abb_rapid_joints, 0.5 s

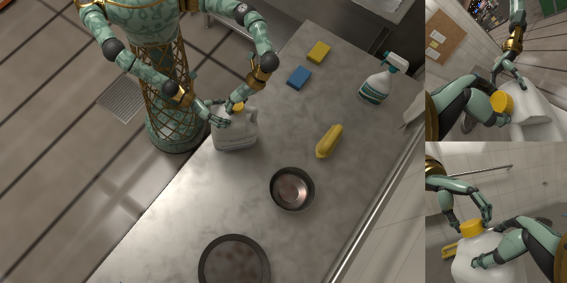R joints 102 -18 48 59 -18 16 36, 474 233 1124, -2 89 -45, 99 9 14, 70, tips 23 -1 105, 19 79 106, 9 85 105. L joints 118 45 58 46 -35 -79 -66, 473 274 1165, 1 -1 -100, -48 88 -1, 43, tips 12 -11 104, 17 -67 105, 3 -66 105. Torso joints 801. Camera 994 134 2188, -37 4 -93, 13 99 -1
T_ROB_R: MoveAbsJ [102.3,-18.3,48.5,58.6,-17.8,15.6,35.6], vmax, fine, tool0;
T_ROB_R: g_MoveTo 70.4;
T_ROB_R: Set_thumb [23.2,-1.0,105.3];
T_ROB_R: Set_index [18.7,78.9,106.4];
T_ROB_R: Set_middle [9.3,85.0,104.5];
T_ROB_L: MoveAbsJ [117.7,44.9,58.5,45.8,-34.6,-79.5,-66.0], vmax, fine, tool0;
T_ROB_L: g_MoveTo 43.4;
T_ROB_L: Set_thumb [11.8,-10.7,104.1];
T_ROB_L: Set_index [17.5,-67.2,105.1];
T_ROB_L: Set_middle [2.9,-66.2,105.2];
Set_torso [801.3];

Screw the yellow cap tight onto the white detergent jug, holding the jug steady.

T_ROB_R: MoveAbsJ [100.8,-19.5,47.7,56.3,-17.5,13.7,35.7], vmax, fine, tool0;
T_ROB_R: g_MoveTo 55.4;
T_ROB_R: Set_thumb [12.9,4.2,106.1];
T_ROB_R: Set_index [17.4,77.4,106.6];
T_ROB_R: Set_middle [3.4,78.1,105.7];
T_ROB_L: MoveAbsJ [137.2,52.7,40.5,78.4,-51.9,-51.8,-17.6], vmax, fine, tool0;
T_ROB_L: g_MoveTo 59.8;
T_ROB_L: Set_thumb [13.3,-3.2,104.2];
T_ROB_L: Set_index [17.3,-74.3,105.2];
T_ROB_L: Set_middle [3.9,-74.4,105.3];
Set_torso [800.3];
